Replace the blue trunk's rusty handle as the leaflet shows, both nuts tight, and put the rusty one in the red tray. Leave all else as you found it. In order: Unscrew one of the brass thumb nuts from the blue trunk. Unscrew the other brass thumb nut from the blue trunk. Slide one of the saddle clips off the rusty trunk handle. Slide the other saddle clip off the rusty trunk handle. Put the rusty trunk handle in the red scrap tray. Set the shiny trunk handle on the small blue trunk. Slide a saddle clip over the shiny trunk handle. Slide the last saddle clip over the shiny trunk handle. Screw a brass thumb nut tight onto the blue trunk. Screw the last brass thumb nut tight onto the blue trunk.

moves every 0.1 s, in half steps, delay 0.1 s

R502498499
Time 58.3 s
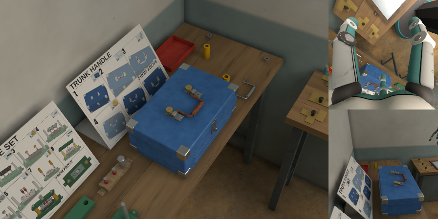C549 R643721484500600500431500427158t500410647i585472647m553573647r447573647l415472647e650593406

B502500500
B507501500
B513501500
B520502500
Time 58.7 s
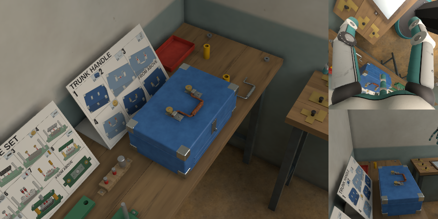C549 R641721486500600500431500427158t500410647i585472647m553573647r447573647l415472647e648593408

B527502500
B533503500
B538503500
B543503500
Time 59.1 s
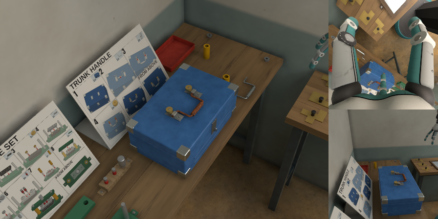C549 R630721494500600500431500427158t500410647i585472647m553573647r447573647l415472647e637593417

B547503500
B550504500
B552505500
B553505500
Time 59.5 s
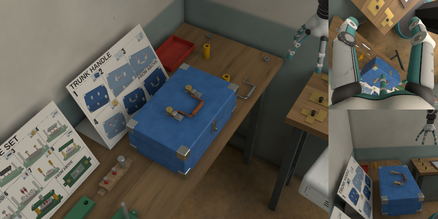C549 R613721508500600500431500427158t500410647i585472647m553573647r447573647l415472647e620593430

B554504500
B554504500
B552504500
B550504500
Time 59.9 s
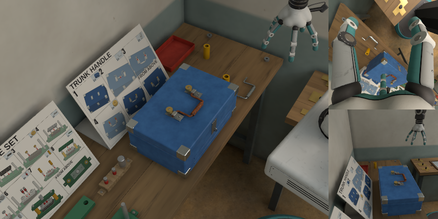C549 R595721523500600500431500427158t500410647i585472647m553573647r447573647l415472647e602593445

B547504500
B544504500
B539503500
B534502500
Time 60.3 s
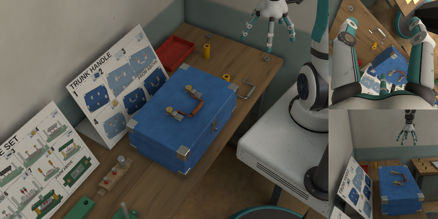C549 R580721535500600500431500427158t500410647i585472647m553573647r447573647l415472647e587593457

B528502500
B522502500
B515501500
B508501500
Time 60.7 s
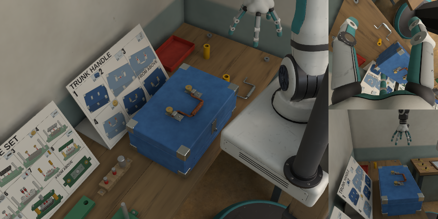C549 R572721541500600500431500427158t500410647i585472647m553573647r447573647l415472647e579593463

hold
hold
hold
hold
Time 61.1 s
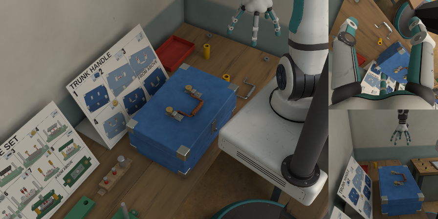C549 R572721541500600500431500427158t500410647i585472647m553573647r447573647l415472647e579593464

hold
hold
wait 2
Ri504499498l496499498
Ri512496494l488496494
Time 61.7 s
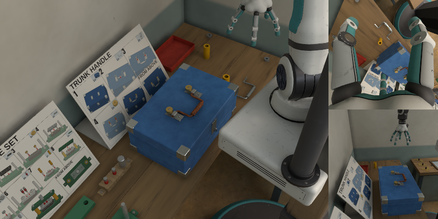C549 R572721542500600500431500427158t500410647i586472647m553573647r447573647l414472647e579593464

Ri513496493l487496493
Ri517494490l483494490
Ri513496491l487496491
Ri512496491l488496491
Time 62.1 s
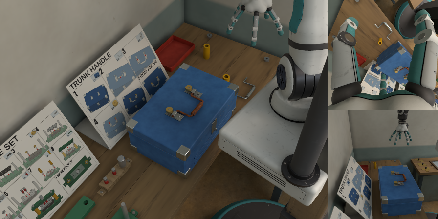C549 R572721542500600500431500427158t500410647i601467638m553573647r447573647l399467638e579593464

Ri510497492l490497492
hold
R499500498500502500500t500502500m499499500r501499500
R486502490500512500500t500505500m497496500r503496500
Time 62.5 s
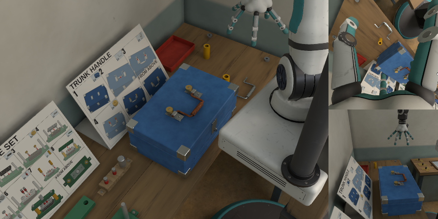C549 R572721542500600500431500428158t500410647i613463629m553573647r447573647l387463629e579593464

R470508482500526500500t500508500m495494500r505494500
R453512471500546500500t500510500m494492500r506492500
R443514467501564502500t500510500m494492500r506492500
R443514464501572502500t500508500m494491500r506491500
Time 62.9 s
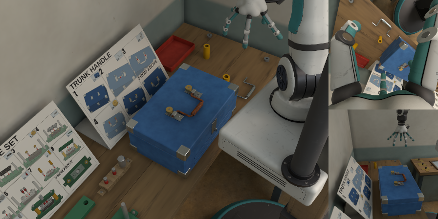C549 R564723537500600500415500448144t500420647i613463629m547565647r453565647l387463629e576592462

R448514468500572500500t500506500m494491500r506491500
R452514470500572500500t500505500m494491500r506491500
R455514473500574500500t500506500m494491500r506491500
R457512474499574503500t500506500m494491500r506491500
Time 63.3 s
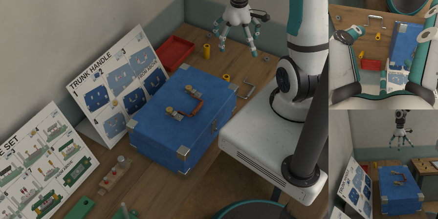C549 R552727530501600501400501501122t500428647i613463629m540555647r460555647l387463629e572592461

R459512475499574503500t500507500m493491500r507491500
R461512476500574500500t500508500m493491500r507491500
R461512476500574500500t500509500m493491500r507491500
R461512476499574503500t500509500m493491500r507491500
